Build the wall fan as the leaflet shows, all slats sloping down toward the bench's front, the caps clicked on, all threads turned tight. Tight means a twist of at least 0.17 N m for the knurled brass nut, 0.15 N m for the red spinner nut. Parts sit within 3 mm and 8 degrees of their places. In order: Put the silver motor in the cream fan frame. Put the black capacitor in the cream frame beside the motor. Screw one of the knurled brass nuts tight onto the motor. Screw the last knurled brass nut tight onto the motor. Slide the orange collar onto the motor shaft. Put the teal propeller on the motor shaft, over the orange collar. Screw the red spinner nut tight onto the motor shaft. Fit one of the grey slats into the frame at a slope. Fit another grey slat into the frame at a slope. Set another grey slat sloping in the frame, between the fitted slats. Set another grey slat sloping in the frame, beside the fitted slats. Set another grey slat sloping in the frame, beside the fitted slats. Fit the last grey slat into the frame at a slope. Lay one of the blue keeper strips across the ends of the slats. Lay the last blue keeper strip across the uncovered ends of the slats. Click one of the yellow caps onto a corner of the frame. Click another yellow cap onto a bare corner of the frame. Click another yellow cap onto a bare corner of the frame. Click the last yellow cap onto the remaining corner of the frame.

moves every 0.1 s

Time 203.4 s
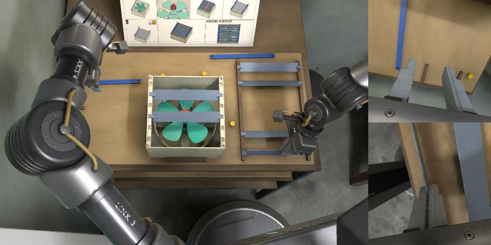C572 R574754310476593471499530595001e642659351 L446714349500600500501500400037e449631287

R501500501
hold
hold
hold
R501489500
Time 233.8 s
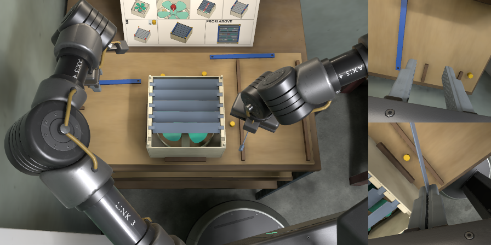C572 R544718320505600502594496467001e597623328 L446714349500600500501500400037e449631287

R470489494497444508500e497492492
R470494495499444509500e496495494
R471498495501444509500e495498496
R471499494502444510500e495499496
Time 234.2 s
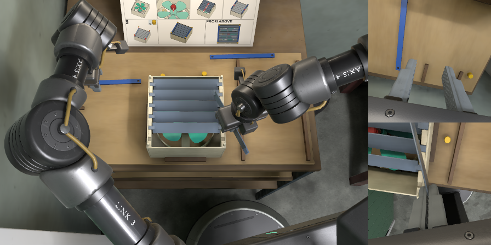C572 R531716318492600499589508544001e596620325 L446714349500600500501500400037e449631287

R471500494504444510500
R472499494506445510500
R473499494508446510500
R474500494508449510500e493499496
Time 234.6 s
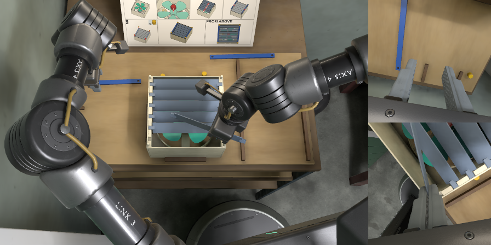C572 R520716315479598497531510594001e593620323 L446714349500600500501500400037e449631287

R480504496507462509500e493501497
R487506497505476506500
R494505499502488503500
hold
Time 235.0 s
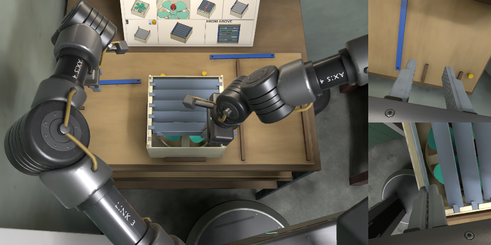C572 R515718314474596495500506600001e590621323 L446714349500600500501500400037e449631287

hold
hold
hold
R490505499
R481510500
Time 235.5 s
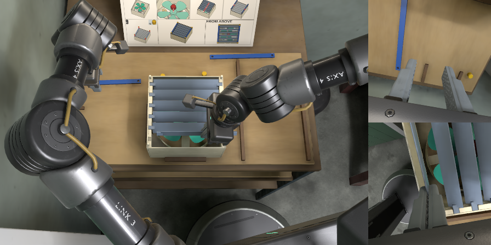C572 R514718314474596494500506600001e589622323 L446714349499600500501500400037e449631287

R481515500
R488515500
R495515499501500501500
R499513500
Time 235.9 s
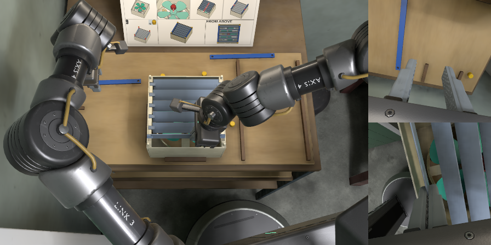C572 R508724314474596495500506600001e583627323 L446714349500600500501500400037e449631287

R501512500
R501511500
R501507500499500500500
R501504500498500500500
